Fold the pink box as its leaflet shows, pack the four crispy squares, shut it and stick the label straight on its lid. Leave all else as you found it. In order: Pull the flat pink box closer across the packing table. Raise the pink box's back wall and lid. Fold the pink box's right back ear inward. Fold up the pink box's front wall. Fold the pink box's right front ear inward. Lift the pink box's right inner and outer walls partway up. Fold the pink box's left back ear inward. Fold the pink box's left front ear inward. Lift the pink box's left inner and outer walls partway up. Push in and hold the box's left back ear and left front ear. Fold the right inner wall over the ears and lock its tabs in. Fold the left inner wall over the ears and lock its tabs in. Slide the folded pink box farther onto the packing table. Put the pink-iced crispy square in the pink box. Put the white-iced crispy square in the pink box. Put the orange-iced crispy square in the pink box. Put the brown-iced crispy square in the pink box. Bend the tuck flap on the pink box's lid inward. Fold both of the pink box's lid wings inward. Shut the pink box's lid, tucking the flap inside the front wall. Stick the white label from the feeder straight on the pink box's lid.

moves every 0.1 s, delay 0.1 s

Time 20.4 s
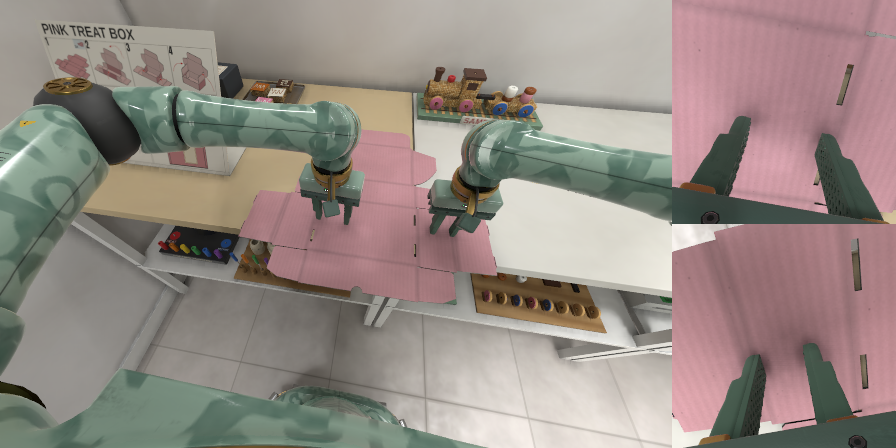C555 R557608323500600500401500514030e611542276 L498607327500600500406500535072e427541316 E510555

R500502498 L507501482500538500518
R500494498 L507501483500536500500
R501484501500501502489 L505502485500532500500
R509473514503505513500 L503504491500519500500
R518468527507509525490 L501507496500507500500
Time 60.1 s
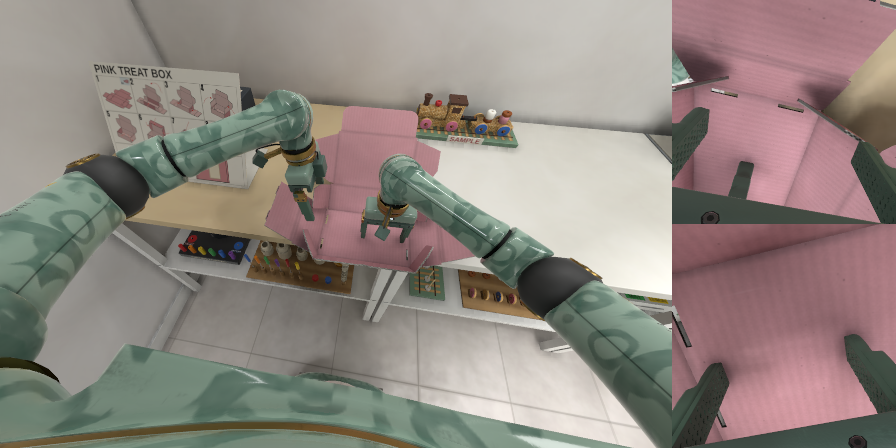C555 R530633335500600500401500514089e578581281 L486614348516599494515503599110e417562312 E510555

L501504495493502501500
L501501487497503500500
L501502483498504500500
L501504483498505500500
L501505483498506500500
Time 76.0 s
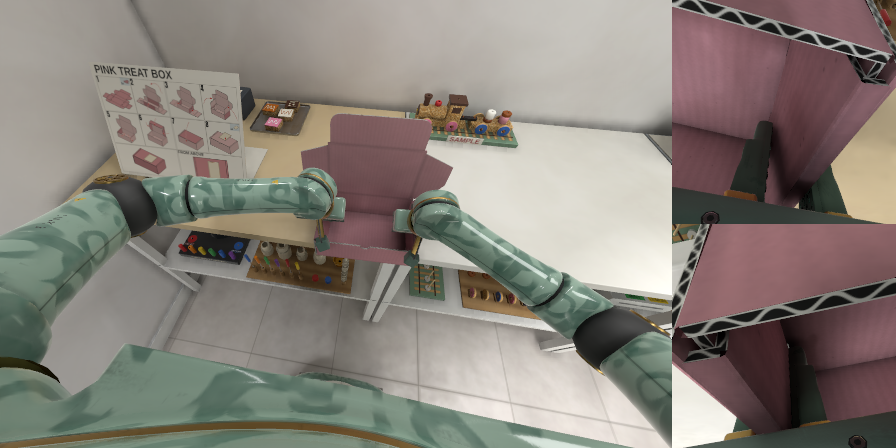C555 R547631342506588548401500513010e595588265 L492630346507590542401502512017e418569308 E510555

L496498502500499502492
L497498501500499502495
L498498501500499501495
R500503499
hold
L500500500500500500500
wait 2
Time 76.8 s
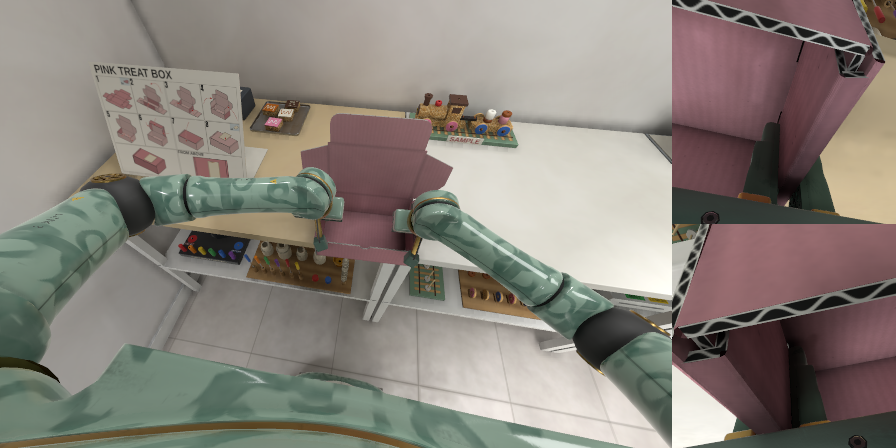C555 R547631342506587548401500513009e595588265 L491630346506590542401500513009e418569308 E510555

hold
L500499500500499500509
hold
hold
L499503501502499500500
L499507502504499500500
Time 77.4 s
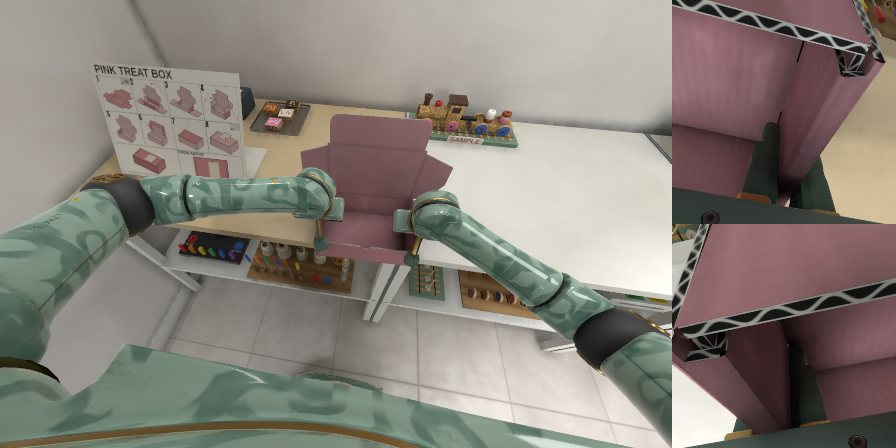C555 R547631342506587548401500512009e595588265 L491630346505590542401500513010e418569308 E510555

L498512501506499500500
L498515500506499500500
L498517500
L498515500
L498514500
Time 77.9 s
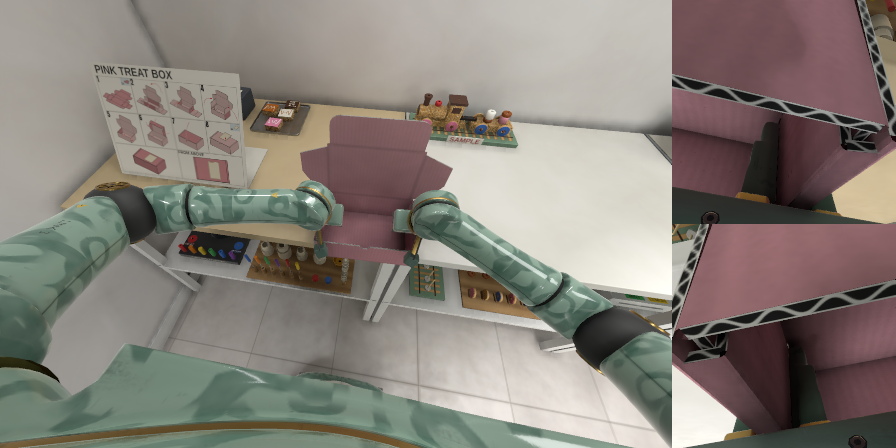C555 R547631342506588548401500513010e595588265 L491633347506587549401500513010e418572307 E510555

L498513500
L498512500502499500500
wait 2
R500502500
Re502505498 Le500508499
Re503509500 L498511500e499511501
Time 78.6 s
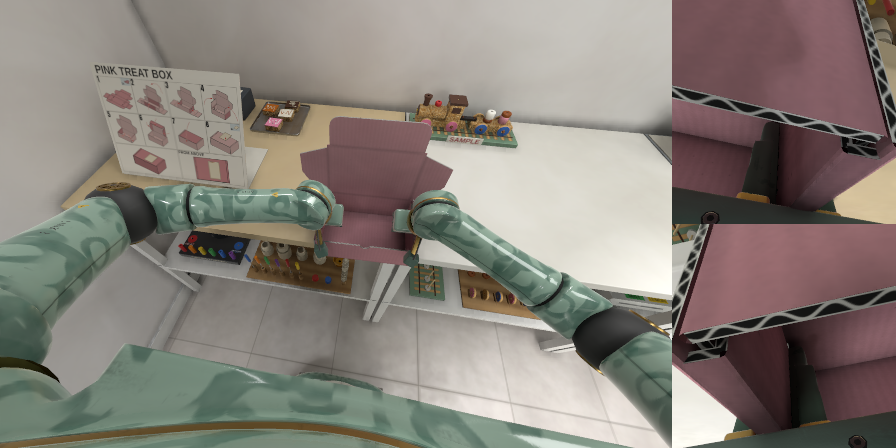C555 R547631342506588548401500513009e595588265 L491633347506588548401500512010e418572307 E510555

Re504511501 Le498514502
R500501500e505513502 Le498516502
Re505515503 Le498517503
R500501501e505517504 L498510501e497519505
Re505518506 L498510501e497520506
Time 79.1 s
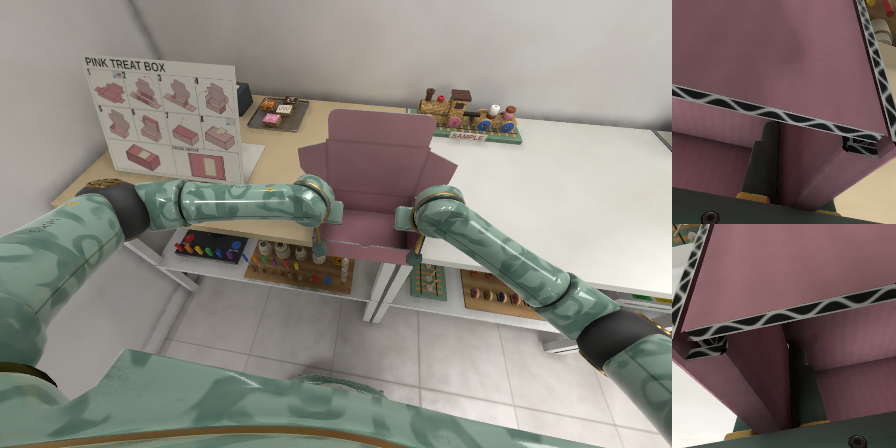C555 R547625339506588548401500513010e596587265 L490627344506588547401500512010e416570307 E510555

Re505519507 Le498521506
Re504520507 Le498521507
Re504520508 Le498520507
Re504519509 L499510501e499520508
Re503518509 Le499520508
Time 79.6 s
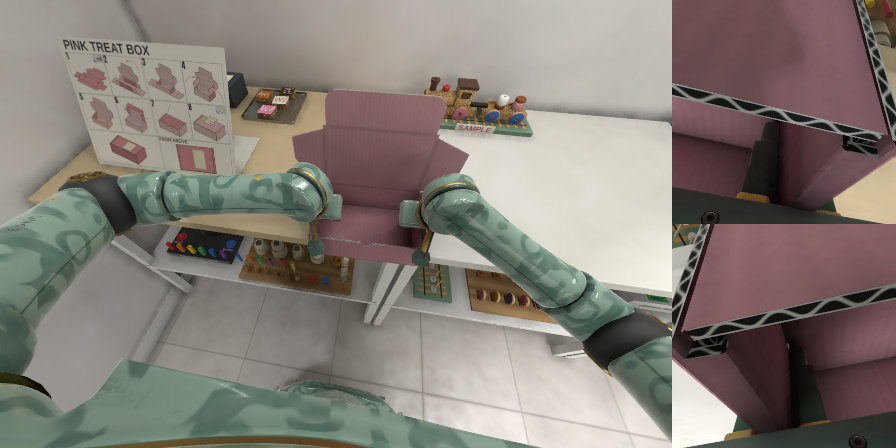C555 R546612333506588548401500513010e597587265 L489614338506588547401500512010e414566308 E510555

R500502502e503517509 Le499519507
Re502515508 L499511502e499517506
Re502512506 Le499515504
R500503502e502510505 Le499514502
Re502508503 L499512502
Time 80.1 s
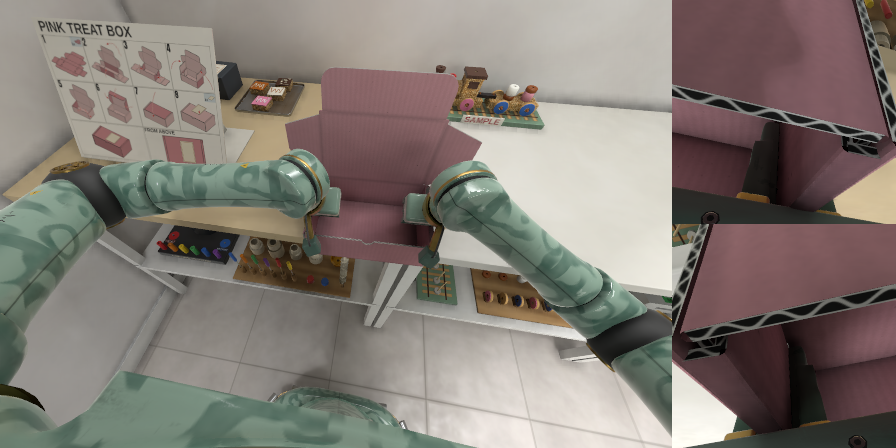C555 R545604329506587548401500513010e597584265 L488606334506588547401500512010e413562307 E510555

hold
hold
hold
R500502502 L499505502
R501500503 L499500503
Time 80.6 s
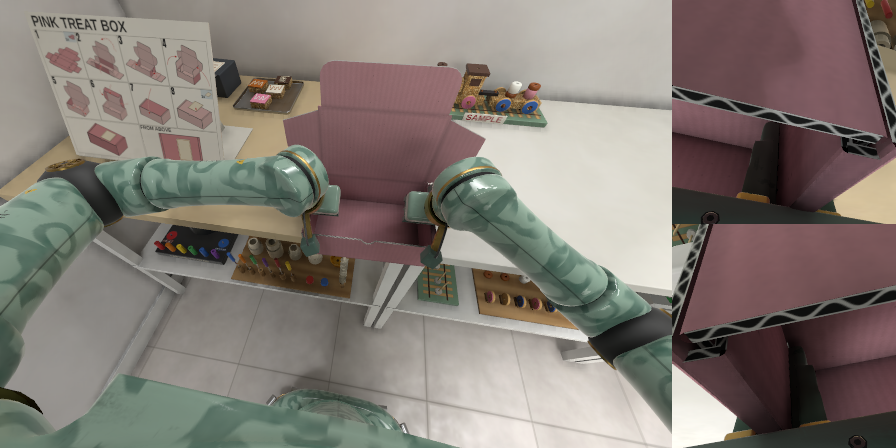C555 R545602328506587548401500512009e597583266 L488604333506588547401500512010e413561308 E510555

R503499509 L502498509
R505498515501501500500 L504497516
R507498520 L506497522
R508499523 L507497525
R509499526 L508498527
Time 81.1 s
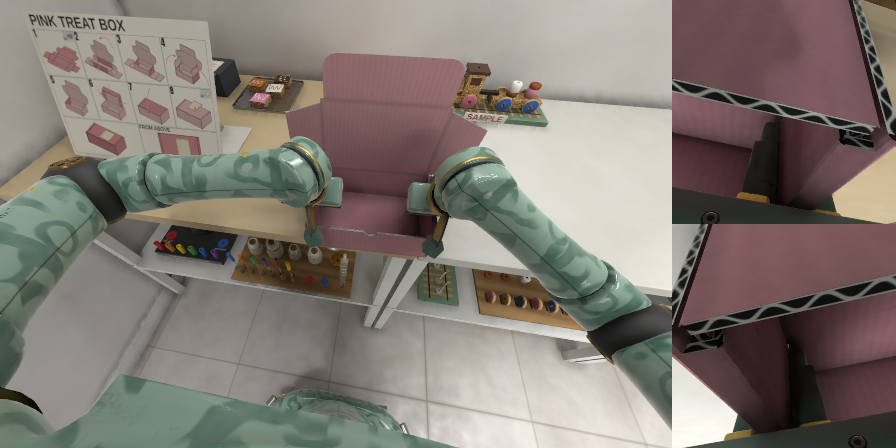C555 R546600333506587549401499513010e596582267 L490602338506587549401500512010e415560308 E510555

R510500528 L509499530501500500500
R511500530500501499500 L510499532
R512500532 L510499534
R512500534 L511499535
R512500534 L511499536501500500500
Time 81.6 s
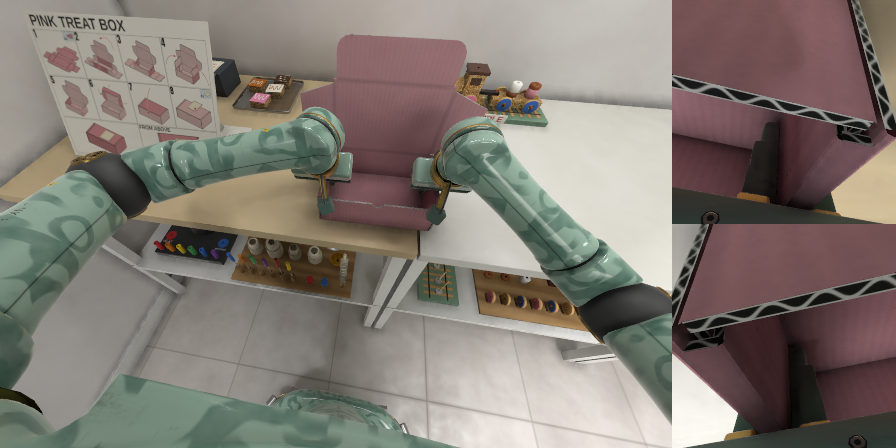C555 R551600349506587549401500513009e593578272 L495602354506587549401500513010e422560310 E510555

R512500534500501499500 L511499536
R512500534 L511499536
R512500533501501499500 L511499535
R512500533 L511498535
R512500531 L510498533501500500500
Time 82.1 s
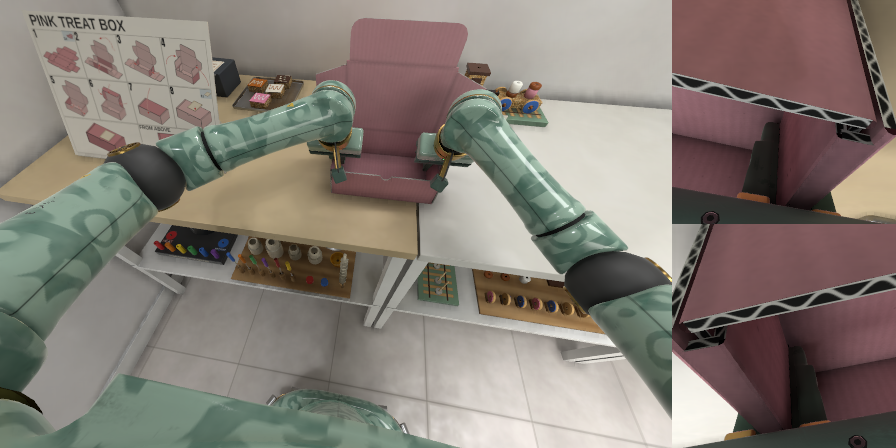C555 R557600368507587549401500514009e588572280 L501603374507587549401500514010e434558313 E510555

R511500530500501499500 L509499531
R510501527 L509500529
R510502525 L508501526
R509503521 L507501523
R508503518501501499514 L506501519502500500514
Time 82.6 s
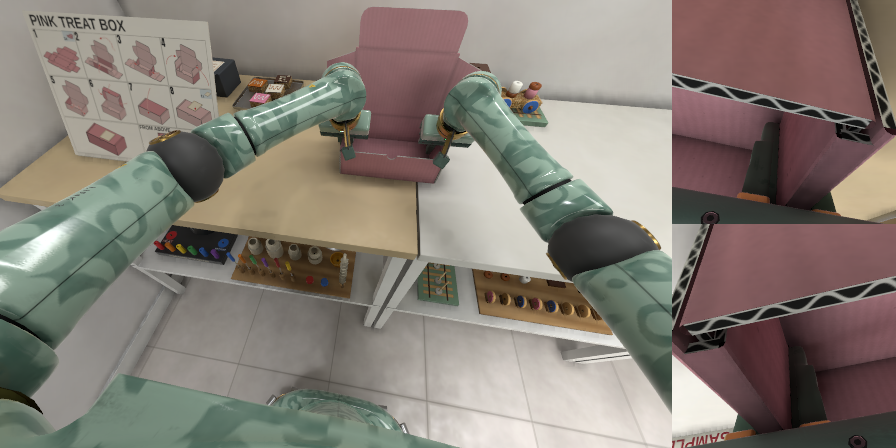C555 R563601385507587549401500514010e577561289 L507603391507587548401500515010e454553313 E510555

R505502511 L503500512
R502498503500501499520 L500496504501499500512
R499479493498501500500 L498478492498500500500
R497459484496500501506 L498459482496501500505e479486509
R499451477495500501500 L498451476495502501500
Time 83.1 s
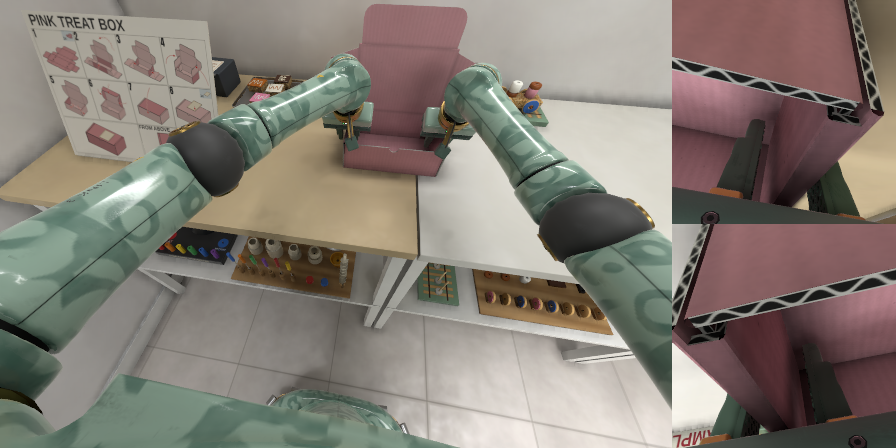C555 R564598387508588547401500516030e575558290 L508600393507588548401500515030e455550313 E510555

R502456472494501501505e517491498 L500456470494504502500
R511471462493503502500 L505471460493509503500
R520485450493503502504 L508484449493513504500
R525493445494504502500 L511491443494516504500
R525494444494504501505 L512491441494517504503
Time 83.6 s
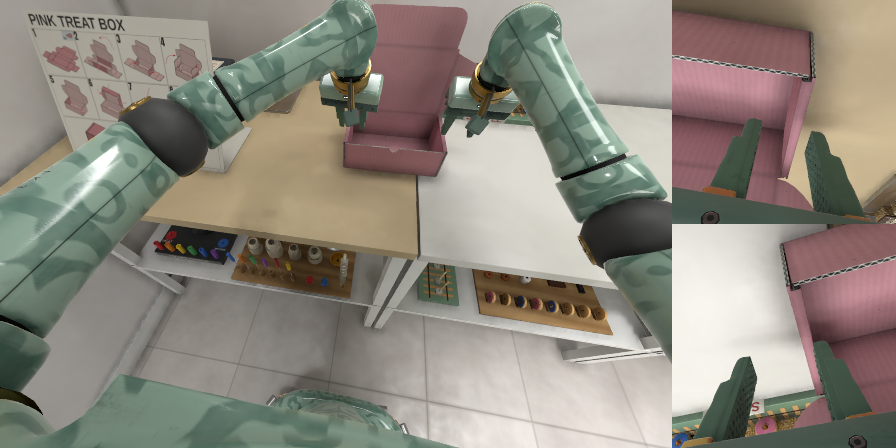C555 R570579366507592537402499519045e592560283 L509581372509593537405498530035e443545316 E510555

R525494444493504501500 L511492441493517504500
R525494444493504502505 L510492442493516504500
R525494444493504502500 L511492442494516505500
R525494443493503502504 L511492441494517505500
R525494443493503502500 L511492441493517504500
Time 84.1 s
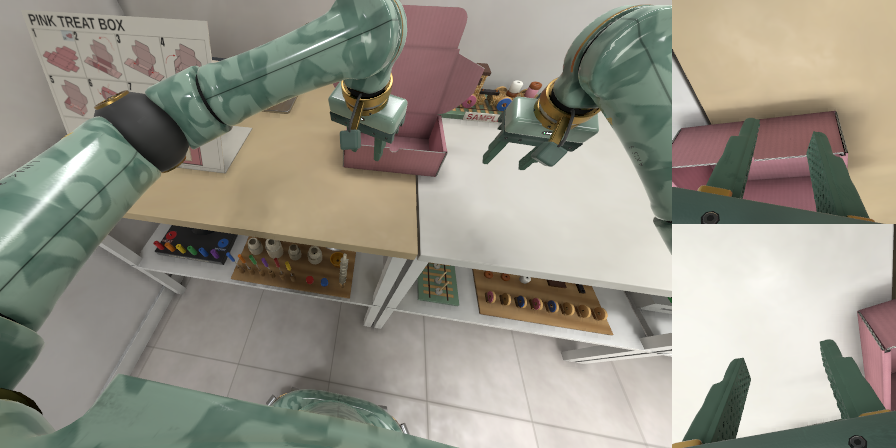C555 R583576337507596528403500526059e616557266 L515576342511596524418495557038e440541316 E510555

R524494443493504502505 L510492441493517504500
R524493444493504502500 L510492441493517504500
R524493444493504502504e526482452 L510492441493517504503e516487500
R525493443493504502500e523482449 L510491441493516505500e520488498
R523494447494503502500 L509492445494515504500
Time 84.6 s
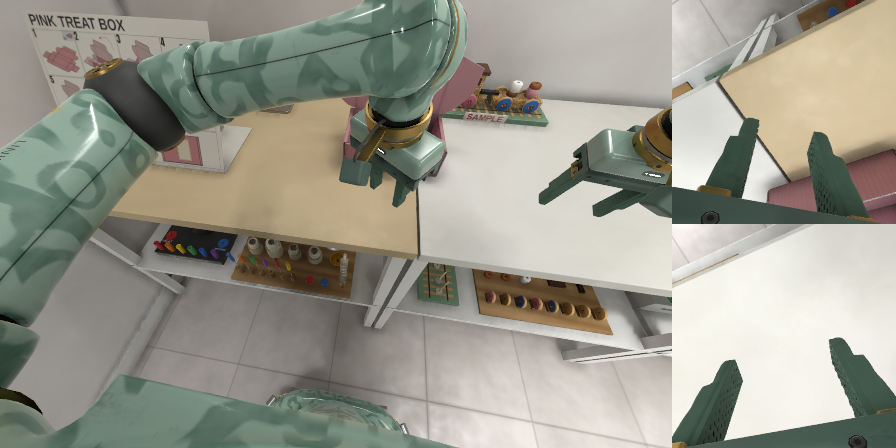C555 R595573311506598519405500532068e630548246 L520573314510599512437498578041e445535317 E510555

R514495466496502501500 L506495464496510503500
R504498487
hold
hold
hold
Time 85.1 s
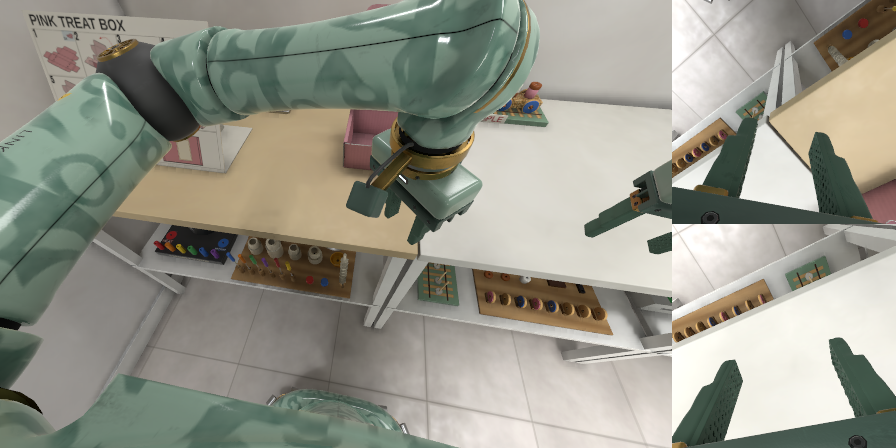C555 R601572296505599513406500535068e635543232 L523571300507600505449500586041e451531316 E510555

hold
R500499499 L500500499
R500499498 L500499498
hold
hold
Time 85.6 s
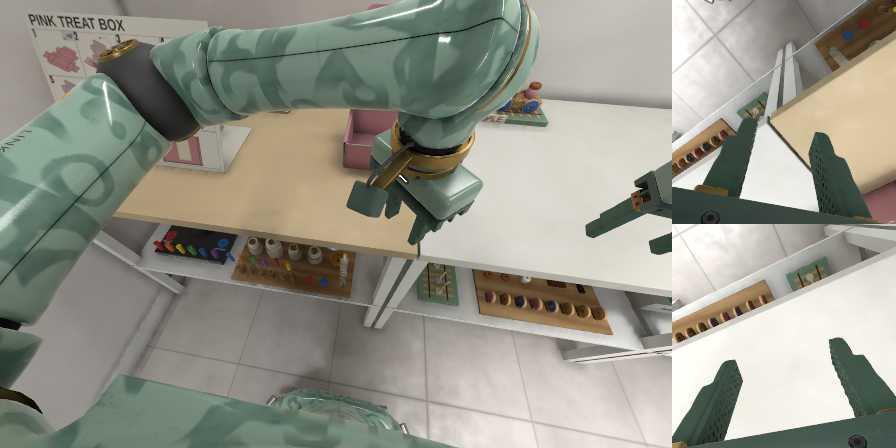C555 R601571296505599513406500535068e635542232 L523570299507600505449500586041e451531316 E510555

hold
hold
B501501501
B503503503
L499500500 B505505505
B507508506
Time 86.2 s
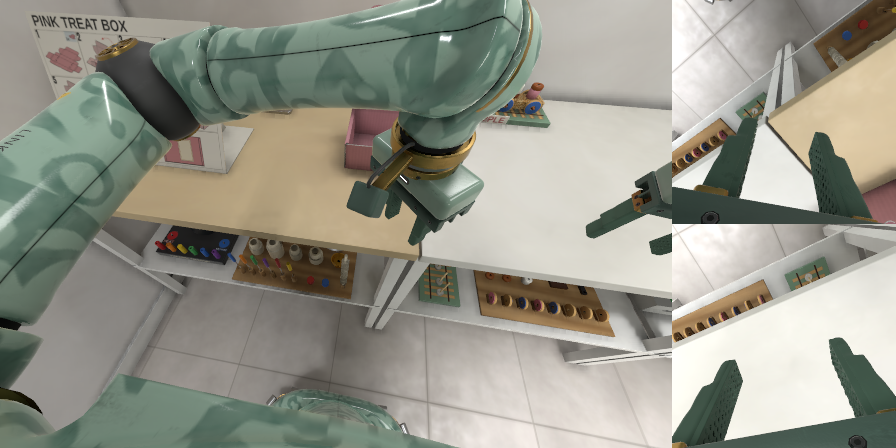C555 R601571296505599513406500535068e635543231 L523570299507600505449500586041e451531316 E510555

B508510508
B510512510
B512514512
B514516514
B516518515
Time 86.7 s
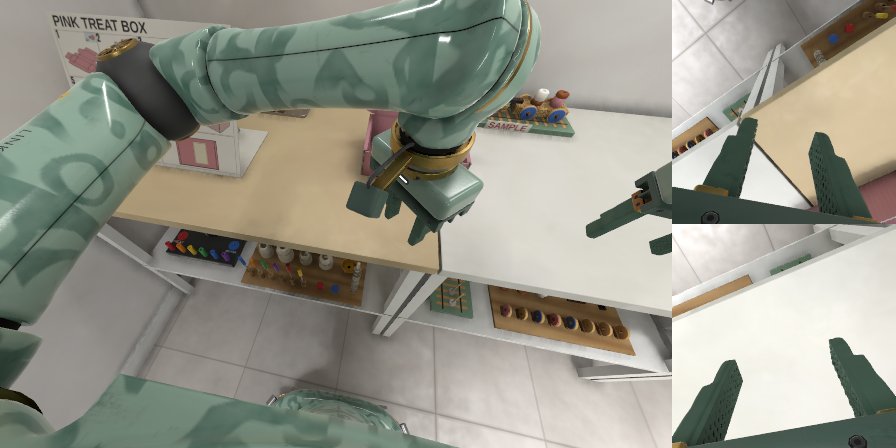C555 R601571296505599513406500535068e635543230 L523571299507600505449500586041e452531315 E510555

B517520517
B519522518
B520523520
B521524520
B522525522
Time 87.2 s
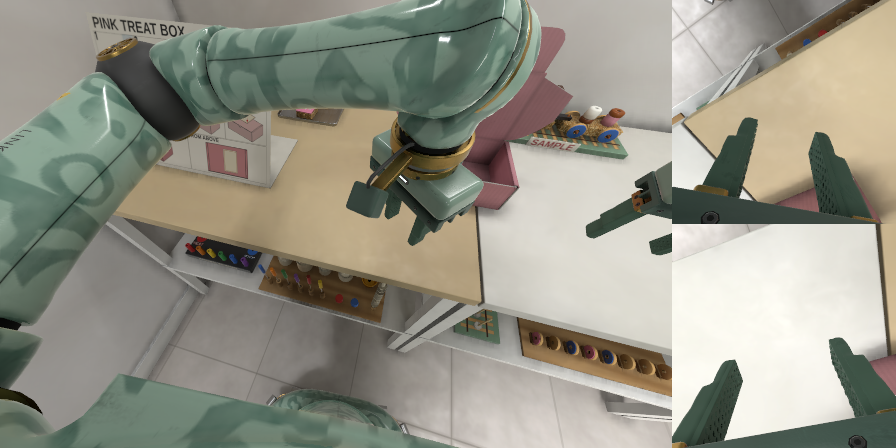C555 R601571296505599513406500535068e636542229 L523571299507600505449500586041e453531315 E510555

B523527522
B523528523
B524529524
B525529525
B525529525
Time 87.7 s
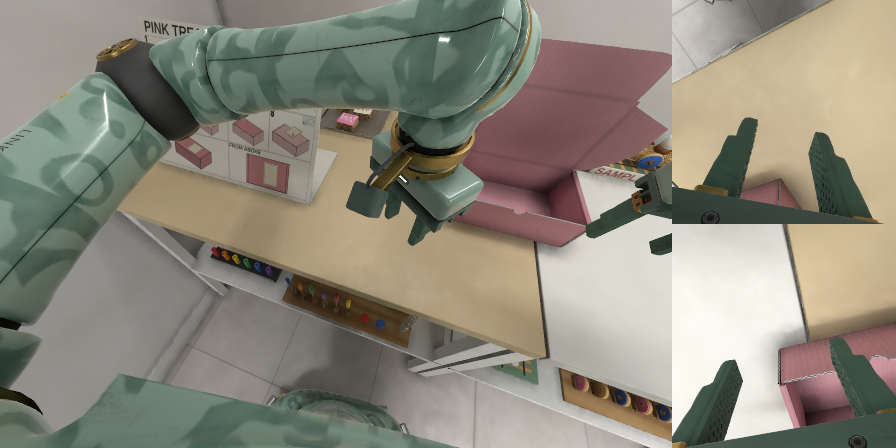C555 R601571296505599513406500535068e635543232 L523571299507600505449500586041e451531316 E510555

B525529525
B525529524
B525529525
B524529524
B524529524
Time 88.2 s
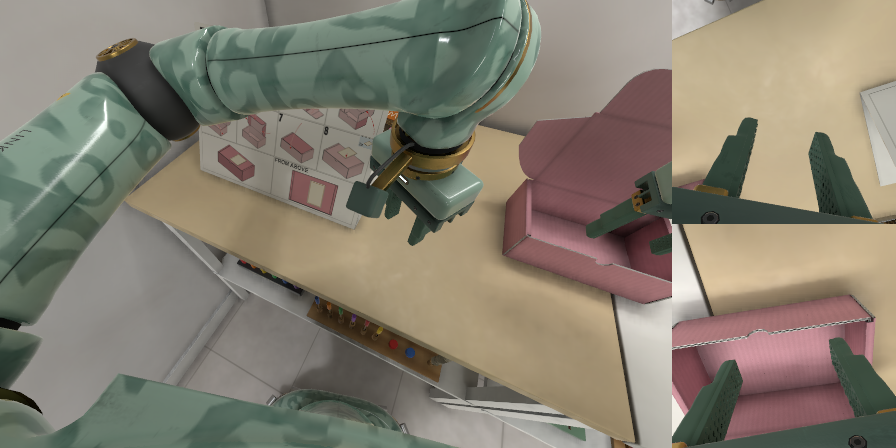C555 R601571296505599513406500535068e635542232 L523571299507600505449500586041e451531316 E510555

B524528523
B523526523
B522525522
B521524520
B520524519
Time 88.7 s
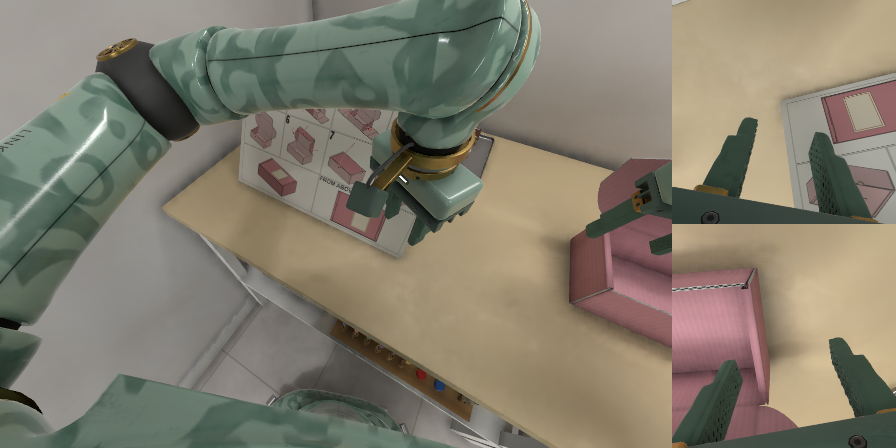C555 R601571296505599513406500535068e636543229 L523571299507600505449500586041e453531315 E510555

B518522518
B517520517
B516518516
B514516514
B512514512
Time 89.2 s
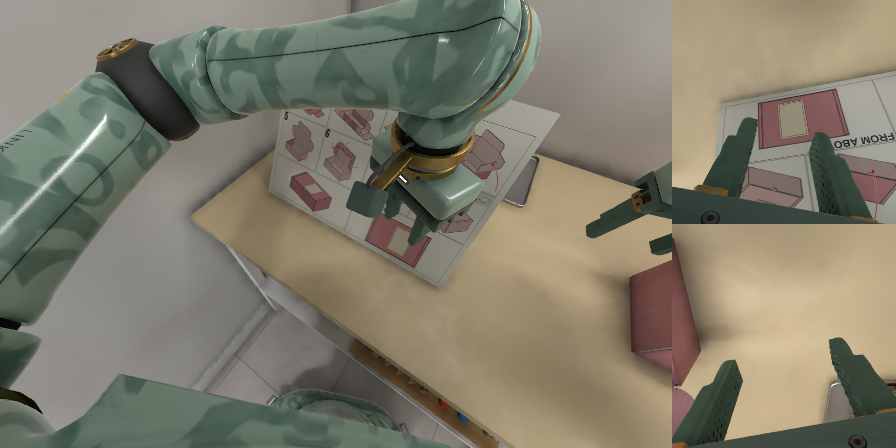C555 R601571296505599513406500535068e636542230 L523571299507600505449500586041e452531315 E510555

B511512510
B509510508
B507508507
B505505505
B503503503
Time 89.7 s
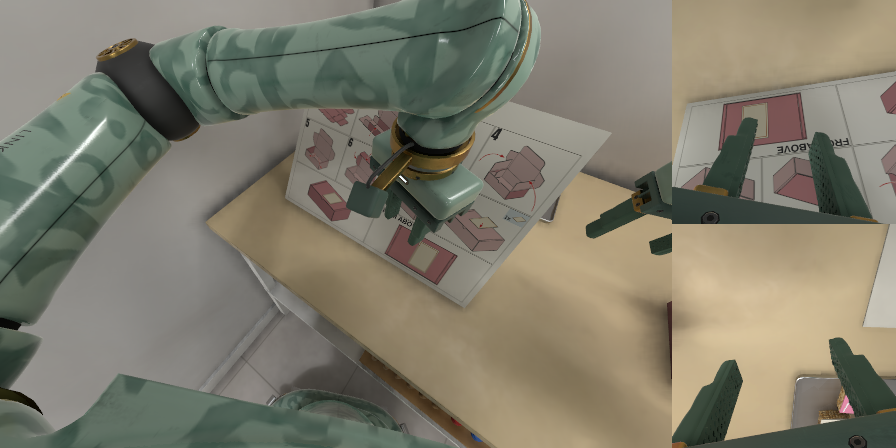C555 R601571296505599513406500535068e635542231 L523571299507600505449500586041e451531315 E510555

hold
hold
hold
E490496
E467488
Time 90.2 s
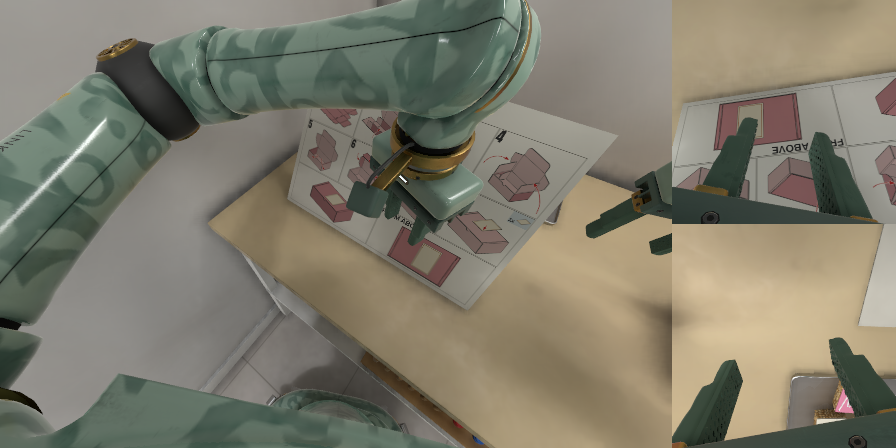C555 R601571297505599513406500534068e635543233 L522571299507600505448500586041e450531315 E509555

E435477
E402465
E374455
E357449
E351447
